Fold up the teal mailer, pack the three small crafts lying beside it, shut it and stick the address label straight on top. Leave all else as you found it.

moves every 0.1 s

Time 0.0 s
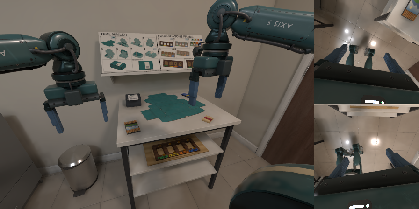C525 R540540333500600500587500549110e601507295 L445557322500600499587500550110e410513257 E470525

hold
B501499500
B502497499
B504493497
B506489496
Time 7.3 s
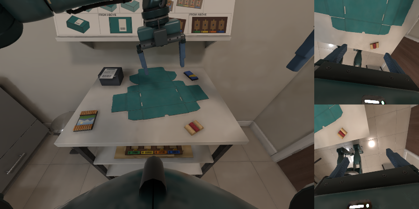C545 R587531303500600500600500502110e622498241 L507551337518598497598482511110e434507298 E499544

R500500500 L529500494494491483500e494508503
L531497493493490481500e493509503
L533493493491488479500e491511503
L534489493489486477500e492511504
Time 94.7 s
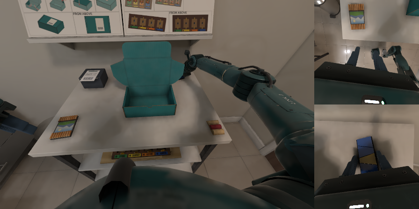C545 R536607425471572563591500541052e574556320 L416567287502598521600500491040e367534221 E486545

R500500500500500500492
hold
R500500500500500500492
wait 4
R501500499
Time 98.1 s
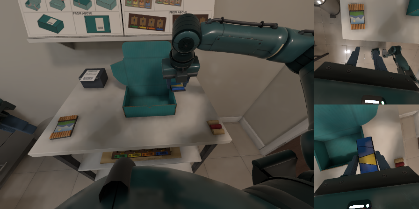C545 R516571343504593537600495504051e589528314 L416567287502598520600500491040e367534222 E486545

R440498503494499502500e446493519
R441500506495498502500
R442502509495498503500
R448503510495499503500
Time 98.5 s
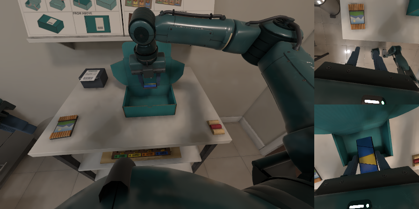C545 R490571345501596527600498506051e564526321 L416567287502598520600500491040e367534222 E486545

R457503510497499502500
R475502506
R493501502500499501500
hold
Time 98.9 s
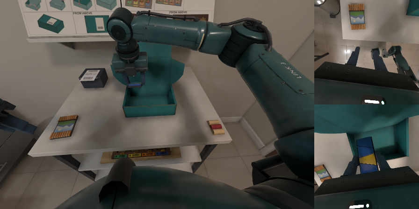C545 R478572347499597524600500507051e553528322 L416567287502598521600500491040e367534222 E486545

hold
hold
R500521501
R500543501e501519503
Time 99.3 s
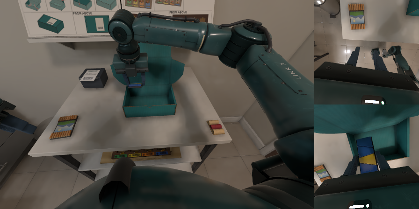C545 R478576348498597524600500507051e553530322 L416567287502598521600500491040e367534222 E486545

R500555500e501524503
R500555499e501525502
R501547499
R500536500
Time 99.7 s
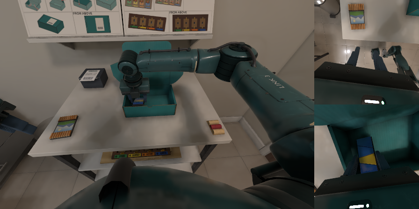C545 R478599347499597524600500507051e553540323 L416567287502598520600500491040e367534221 E486545

R500525500
R501520500500500500510
R500511500
hold
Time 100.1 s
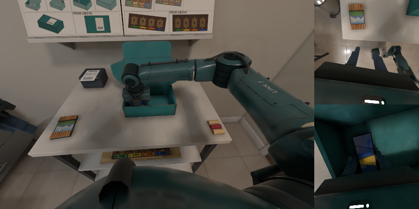C545 R478608348498597525600500507059e553545323 L416567287502598521600500491040e367534222 E486545

hold
hold
hold
R500485499
R500468498
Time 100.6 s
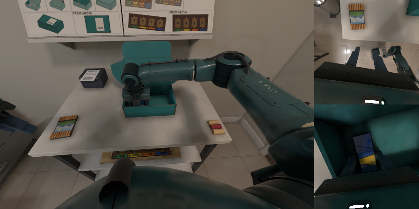C545 R478605347498597524600500507062e553544323 L416567287502598520600500491040e367534221 E486545

R500454497e501476500
R503448496e503471499
R513448493499497500500e514472498
R525454488499494500500 L499502502500499500540
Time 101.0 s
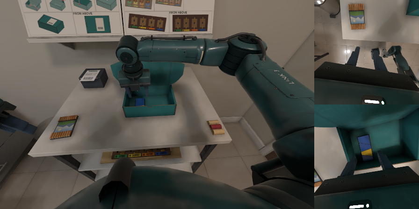C545 R481584345498597524600500509062e557533323 L416567287502598520600500491040e367534221 E486545

R538465484499492500500 L493513511500495500540
R547476481499489499500 L485526521500490500540
R552484480498488499500 L481532526500488500540
R554489480498488499500 L482532526500487500540
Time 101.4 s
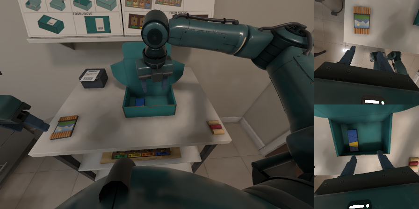C545 R500572337494597523597500524062e578529319 L411577294499598520600500504069e367536224 E486545

R554492480498487499500 L484528523501488500500
R554494479498487499500e556501471 L486524520501490500500
R555494479498487499500e554504466 L491514512
R555495479498487499500e552509461 L497504504
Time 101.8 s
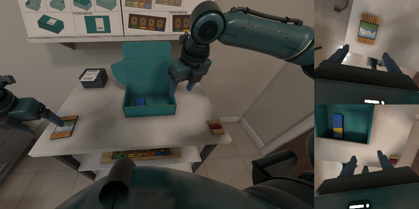C545 R521569329491597520591500540062e602530307 L405587302497598520598500518099e368539228 E486545

R555496479498487499500
R551496480499488500500
R531498488499493500500
hold
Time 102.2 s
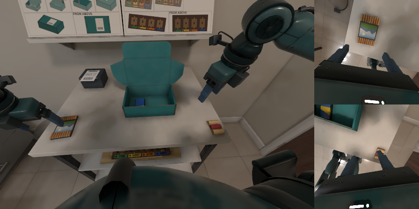C545 R543566321487598518583500556062e619534289 L405587303497598520598500518100e367539228 E486545

hold
hold
hold
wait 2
L500500499
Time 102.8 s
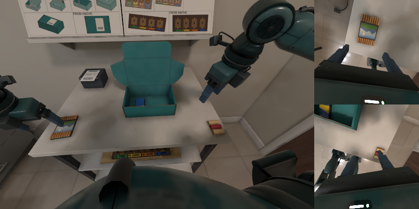C545 R544567321488598517582500557062e619535289 L405587303497598520598500518100e368539228 E486545

hold
L501499499
hold
L500500500
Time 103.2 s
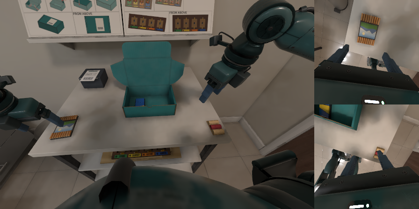C545 R544567321488598517582500557062e619535289 L405587302497598520598500518100e368539227 E486545

hold
L499512503500499500500
L497534508500498500500
L496545510
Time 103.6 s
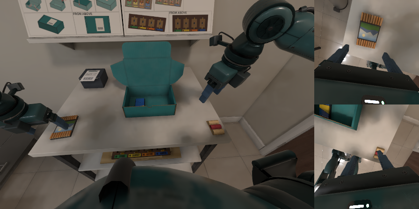C545 R544567321488598517582500557062e619535289 L404597304496598520598500520100e368541229 E486545

R500500500 L497542509
L499533506e501507506
L499525504e501504505
L499514503
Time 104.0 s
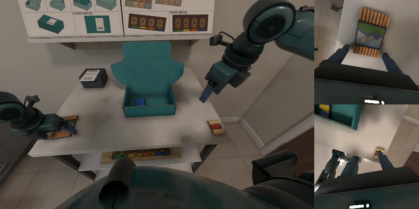C545 R544566321488598517582500557062e619534289 L403610307496598520598500520099e368544232 E486545

L500507501
hold
hold
L500499501
L500497501500499501495
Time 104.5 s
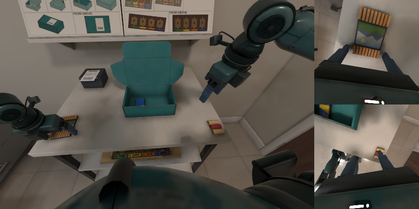C545 R544566321488598517582500557062e619535289 L403610307497598520598499519099e368545232 E486545

L500496500
L500497500500500500495
L499499500
L500500500500500500495
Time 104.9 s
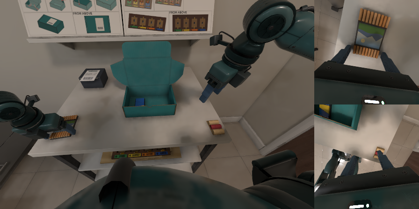C545 R544566321488598517582500557062e619534289 L403609307496598520598500520089e368544232 E486545

hold
L500500500500500500495
hold
L500500500500500500495
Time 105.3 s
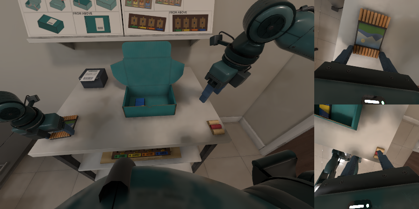C545 R544566321488598517582500557062e619534289 L403609307496598520598500520079e368544232 E486545

hold
L500500500500500500495
hold
L500500500500500500495
hold
L500500500500500500505
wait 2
L501488500
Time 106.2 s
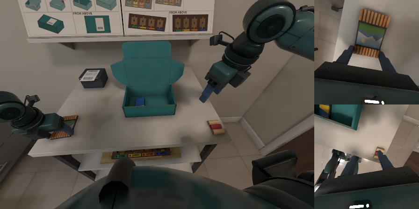C545 R544566321488598517582500557062e619534289 L403609307496598520598500520074e368544232 E486545

L505475501
L519467504500501500500
L534465508
L547470512500502500500e511487537
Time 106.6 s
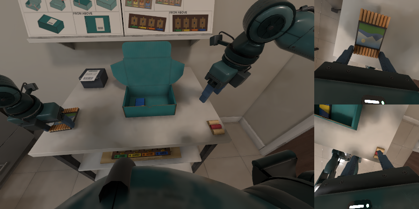C545 R544566321488598517582500557062e619534289 L412595309496598521598500519074e370541237 E486545

L554478514500503500500e516486544
L558484515500503500500
L561488515501502499500
L562490516501502499500
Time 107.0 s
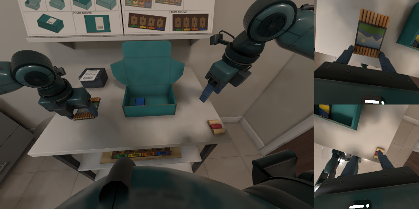C545 R544566321488598517582500557062e619534289 L437587315497598521599500515074e379536258 E486545

L561492517501503499500
L561494518500503499500e542492544
L560495518500503500500
L560497520
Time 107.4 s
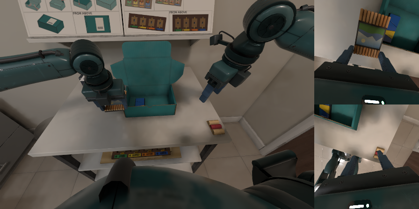C545 R544566321488598517582500557062e619534289 L464585323497598521599500511074e398533278 E486545

L558499522501502499500
L557501524500503499500
L555502526e554501521
L549505527500502500500e553501516
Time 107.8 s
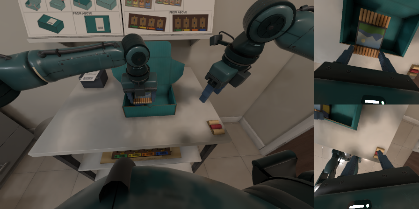C545 R544566321488598517582500557062e619534289 L489585334498598520600500509074e422533291 E486545

L540506526e546502510
L522505516
hold
hold
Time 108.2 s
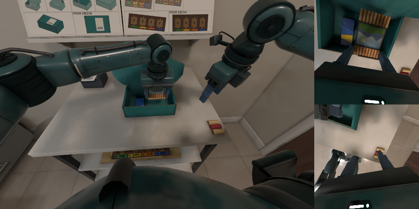C545 R544566321488598517582500557062e619534289 L500586341498598521600500507074e435534294 E486545

hold
L500500500500501500500
L500500500
hold
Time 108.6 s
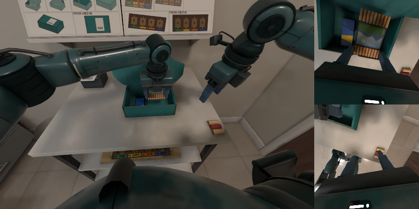C545 R544566321488598517582500557062e619534289 L500587341499598521600500506074e435534294 E486545

hold
L500520501
L500539501
L500542500
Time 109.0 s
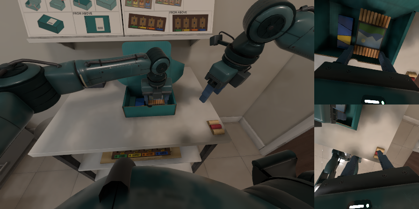C545 R544566321488598517582500557062e619534289 L500595341498598521600500506074e435539294 E486545

L500535499
L500527500
L500519500500500500511
L500509500
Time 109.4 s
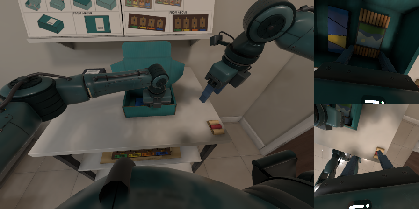C545 R544566321488598517582500557062e619534289 L500608341499598520600500506079e435546294 E486545

L500503500
hold
hold
hold
L500485499e498488500
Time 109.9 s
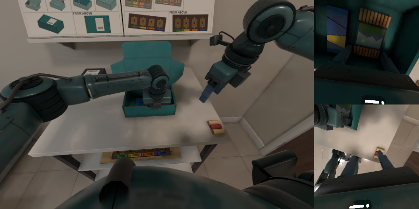C545 R544566321488598517582500557062e619534289 L500608341499598520600500506085e435546294 E486545

L500468498
L500453497
L498446495
L487448488e483471495
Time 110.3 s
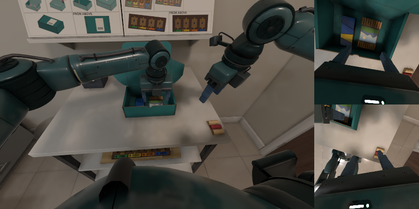C545 R544567321488598517582500557062e619535289 L500590340499598521600500507085e434537294 E486545

R502502499499501499512 L474456481500501500500
R513513498496507497500 L463467476500502500500
R525526496493514496500 L455479472499503500500
R531531495492517496500 L451487469499503500500
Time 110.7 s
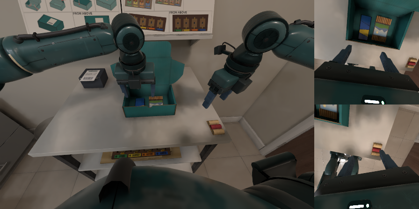C545 R552574320494599511590501544074e621537286 L482573327500598521600500503085e416529288 E486545

R531531495492518496500 L450490468500502500500e448496473
R528528495492516497500 L450493469500502501500e451496469
R524524496493513497500 L449495469499503501500
R514513498496508498500 L449496469499503500500
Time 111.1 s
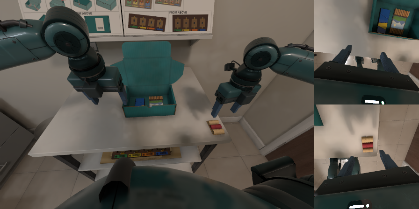C545 R563586318500600500597500523074e626540278 L460570314501598522600500499085e394528274 E486545

L448497469499502500500
R500500500 L448497468499502501500
L448497468499503501500
L449498468499503500500
